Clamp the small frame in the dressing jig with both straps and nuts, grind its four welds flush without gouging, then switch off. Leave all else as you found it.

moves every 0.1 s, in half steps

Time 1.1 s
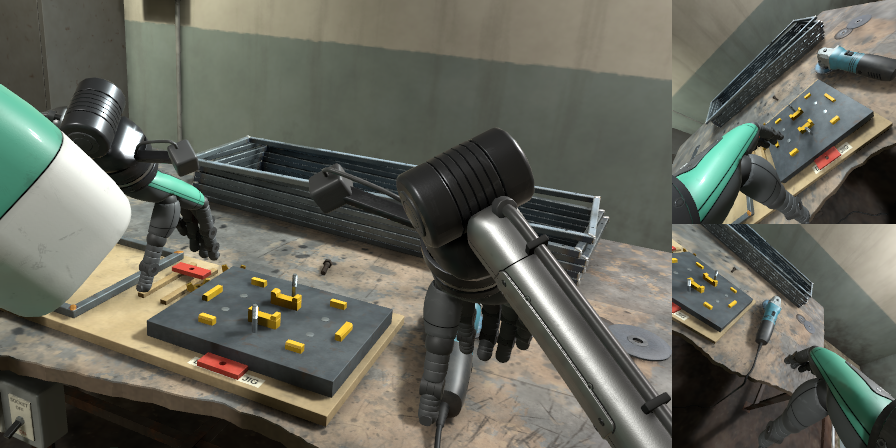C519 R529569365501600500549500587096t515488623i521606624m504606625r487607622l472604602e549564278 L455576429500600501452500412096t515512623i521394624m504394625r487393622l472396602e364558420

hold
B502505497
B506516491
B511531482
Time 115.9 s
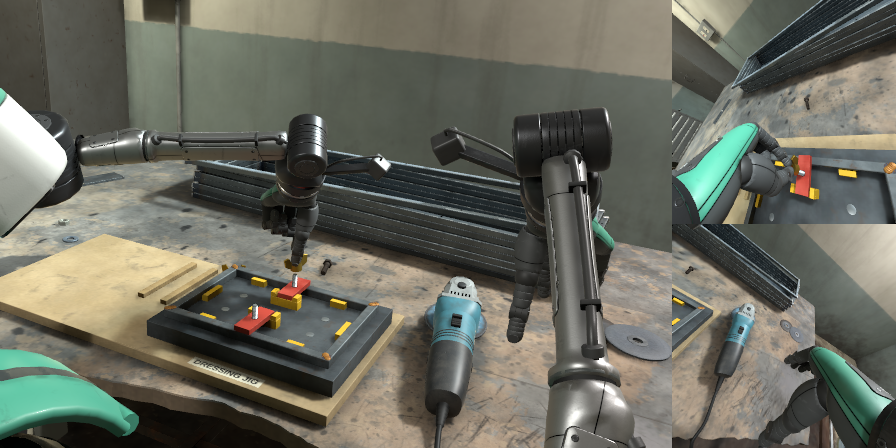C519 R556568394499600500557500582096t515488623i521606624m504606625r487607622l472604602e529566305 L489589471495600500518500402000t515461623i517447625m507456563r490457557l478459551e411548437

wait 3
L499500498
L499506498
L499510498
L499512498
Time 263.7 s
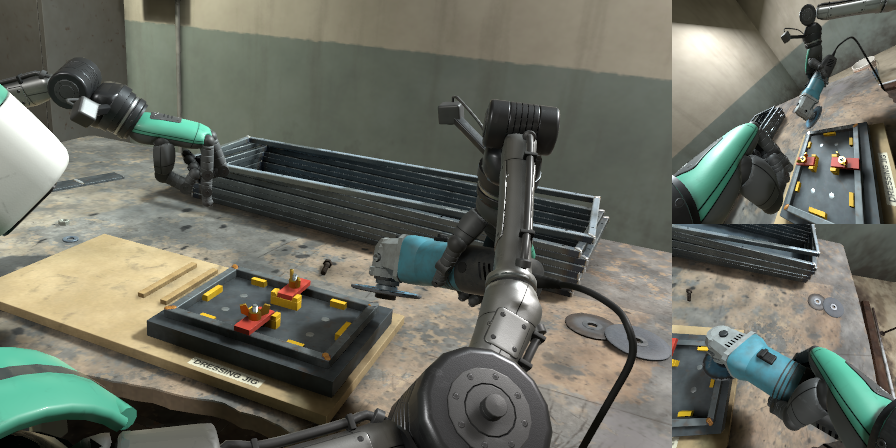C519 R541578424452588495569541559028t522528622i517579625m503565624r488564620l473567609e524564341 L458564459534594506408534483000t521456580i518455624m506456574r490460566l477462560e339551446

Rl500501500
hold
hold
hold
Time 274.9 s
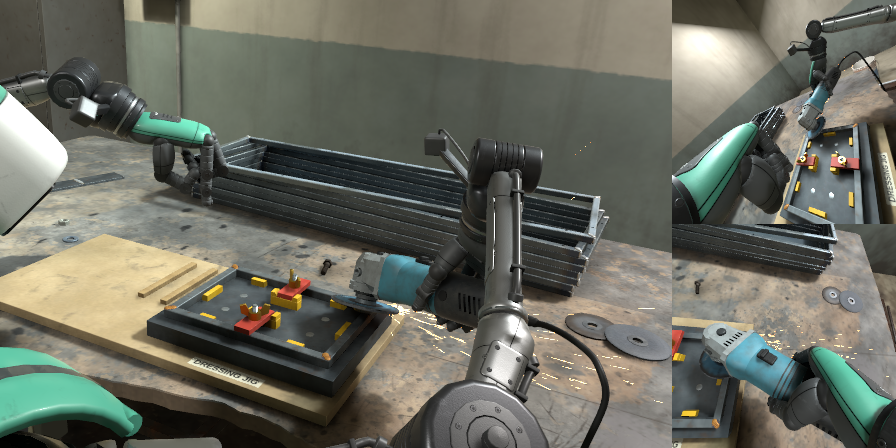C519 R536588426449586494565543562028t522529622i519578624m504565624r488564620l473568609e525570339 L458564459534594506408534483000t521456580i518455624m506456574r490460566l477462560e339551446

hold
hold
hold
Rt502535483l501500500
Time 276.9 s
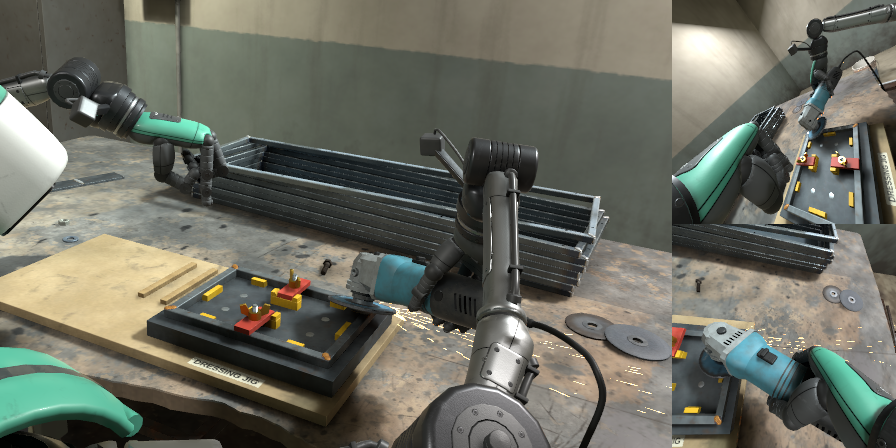C519 R535588426449586494565544562027t523529622i519578624m504564624r488564620l474568609e525571338 L458564459534594506408534483000t521456580i518455624m506456574r490460566l477462560e339551446

hold
hold
Rl501500500
hold
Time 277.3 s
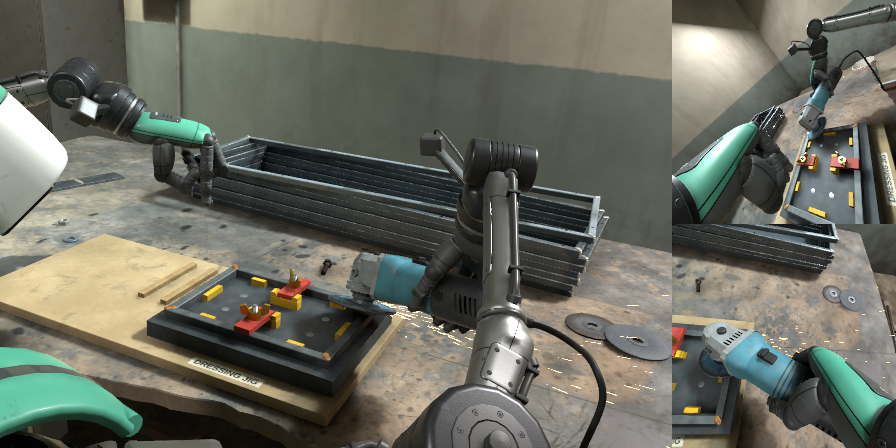C519 R535588426449586494565544562027t523529622i519578624m504564624r488564620l473568609e525571338 L458564459534594506408534483000t521456580i518455624m506456574r490460566l477462560e339551446

hold
Rl500498500
R500490500
hold
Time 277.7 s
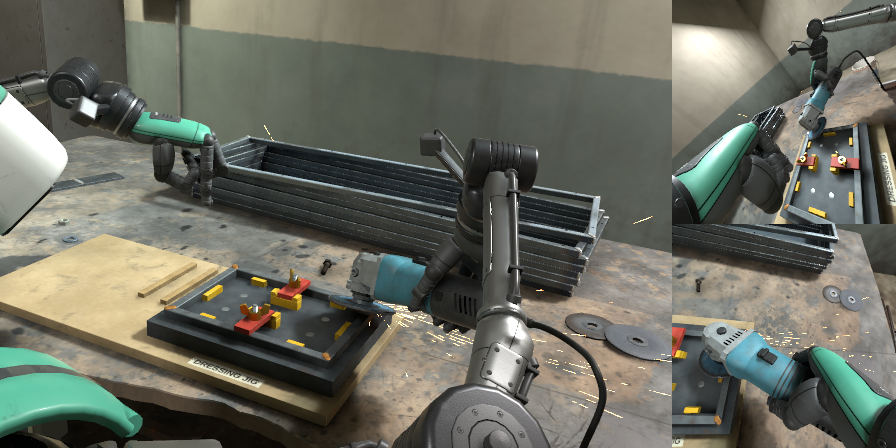C519 R535588426449586494565544562027t523529622i519578624m504564624r488564620l473568609e525570338 L458564459534594506408534483000t521456580i518455624m506456574r490460566l477462560e339551446

R503490500l501500500
R504490499
R506490500
Rl500498500
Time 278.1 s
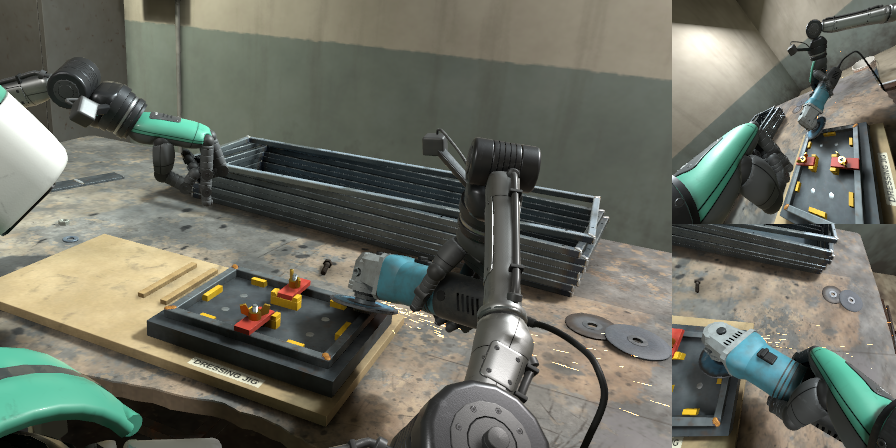C519 R536588426449586494565544562027t523529622i519578624m504564624r488564620l473569609e525570339 L458564459534594506408534483000t521456580i518455624m506456574r490460566l477462560e339551446

R503490500
hold
R503490500502500499500l501500500
R500490500503500500500
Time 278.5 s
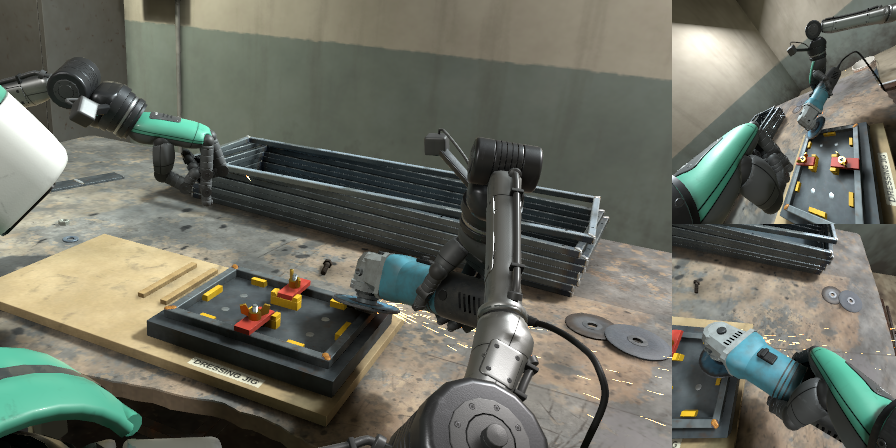C519 R537588426449586494565543562027t523529622i519578624m504564624r488564620l473568609e525570339 L458564459534594506408534483000t521456580i518455624m506456574r490460566l477462560e339551446

R499488498506500500500
R499486496507500502500l500498500
R499484496510500502500
R499480496511500504500
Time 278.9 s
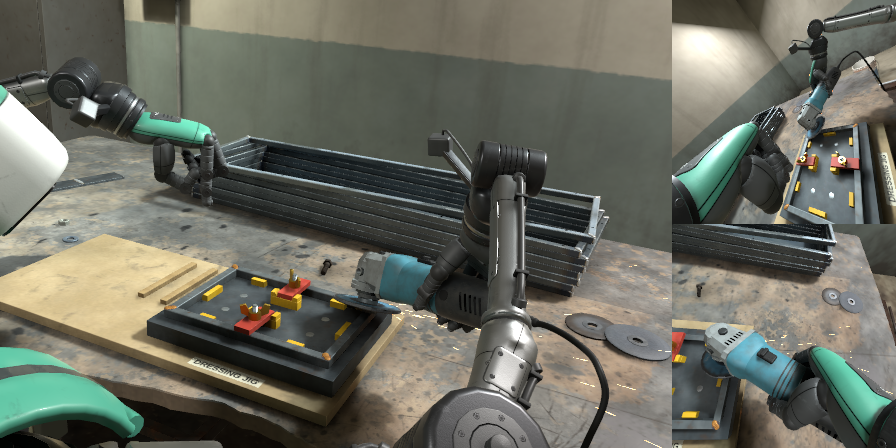C519 R537588426448585497565542563027t524529622i518578624m504564624r488564620l473568609e525571338 L458564459534594506408534483000t521456580i518455624m506456574r490460566l477462560e339551446

R497474497511500504500l500501500
R500468497510500502500
R506464492t497534484l499502500
R515462487l499500500
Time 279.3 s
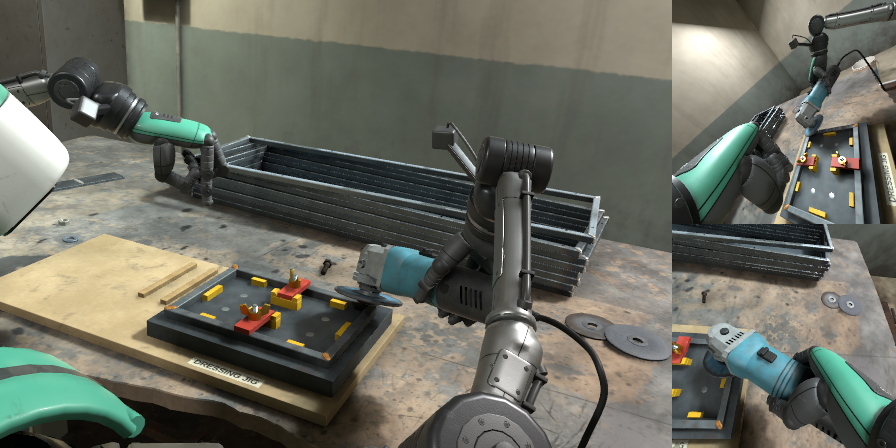C519 R537585426447585500565541565027t524529622i518579625m504564624r488564620l473569609e526571337 L458564459534594506408534483000t521456580i518455624m506456574r490460566l477462560e339551446

R520462483l500498500
R518464484
R509472489l501500500
R503482495
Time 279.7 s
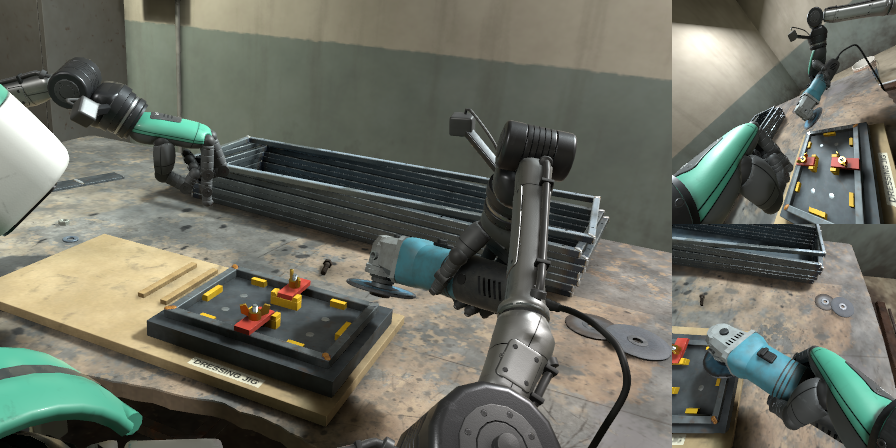C519 R541580424447585500565541565027t523529622i518579625m504564624r488564620l473567609e526568337 L458564459534594506408534483000t521456580i518455624m506456574r490460566l477462560e339551446

hold
hold
R499486498
hold
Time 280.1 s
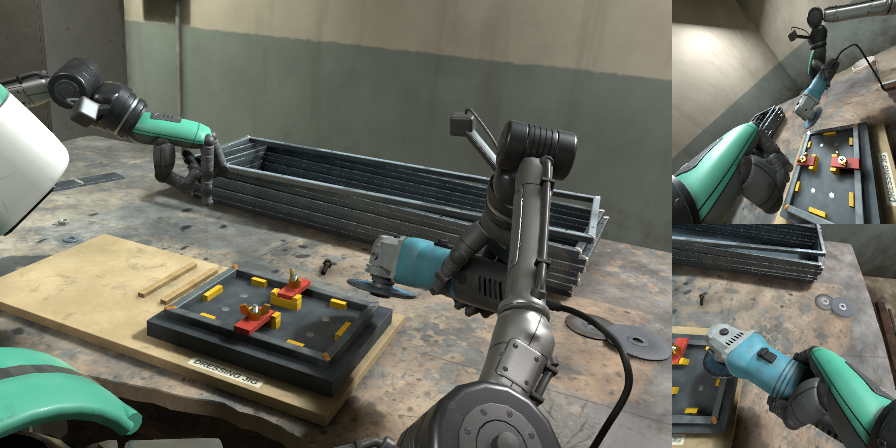C519 R541581424447585500565541565027t523529622i518579625m504565624r488564620l473568609e526568337 L458564459534594506408534483000t521456580i518455624m506456574r490460566l477462560e339551446

hold
hold
hold
hold
